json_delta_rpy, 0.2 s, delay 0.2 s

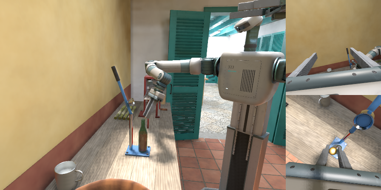R 528 -359 272, 43 -13 -89, -30 -95 0, 31. L 453 83 811, 59 -80 -8, -80 -60 1, 128. Camera 1174 420 640, -60 -76 -23, -79 62 2

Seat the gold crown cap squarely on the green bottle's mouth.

{"right": {"position": {"x": -0.5, "y": -2.4, "z": -1.0}, "grip": 0.22}, "left": {"position": {"x": 0.2, "y": -0.4, "z": -0.1}}}
